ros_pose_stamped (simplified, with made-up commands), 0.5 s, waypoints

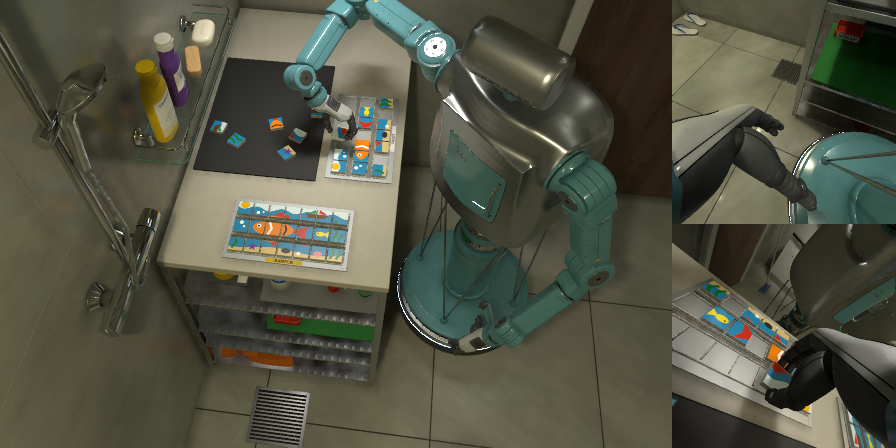R 265 -402 862, 0 0 -100, -60 80 0, 36, tips 15 21 124, 21 72 125, 4 72 125. L 213 190 472, -42 -51 -75, -87 -3 50, 96, tips 15 12 123, 21 -106 124, 4 -106 125. Base. Camera 954 572 2219, -31 -44 -84, -82 57 0
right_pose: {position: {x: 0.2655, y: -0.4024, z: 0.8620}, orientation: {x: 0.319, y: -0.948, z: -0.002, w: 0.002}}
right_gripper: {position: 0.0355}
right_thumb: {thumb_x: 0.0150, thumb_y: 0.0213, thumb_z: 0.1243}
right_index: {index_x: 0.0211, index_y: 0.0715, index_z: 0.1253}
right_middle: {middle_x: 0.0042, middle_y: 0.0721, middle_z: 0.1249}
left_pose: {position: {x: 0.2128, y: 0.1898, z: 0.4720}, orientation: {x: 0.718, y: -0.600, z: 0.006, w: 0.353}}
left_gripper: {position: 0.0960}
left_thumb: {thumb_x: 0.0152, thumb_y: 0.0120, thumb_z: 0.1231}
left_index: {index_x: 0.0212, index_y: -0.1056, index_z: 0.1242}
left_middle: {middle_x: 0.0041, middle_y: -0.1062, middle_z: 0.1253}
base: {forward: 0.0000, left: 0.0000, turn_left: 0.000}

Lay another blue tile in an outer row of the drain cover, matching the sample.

right_pose: {position: {x: 0.2601, y: -0.3917, z: 0.8431}, orientation: {x: 0.407, y: -0.913, z: -0.001, w: 0.001}}
right_gripper: {position: 0.0206}
right_thumb: {thumb_x: 0.0163, thumb_y: 0.0320, thumb_z: 0.1217}
right_index: {index_x: 0.0203, index_y: 0.0643, index_z: 0.1234}
right_middle: {middle_x: 0.0043, middle_y: 0.0681, middle_z: 0.1240}
base: {forward: -0.0003, left: -0.0003, turn_left: 0.000}
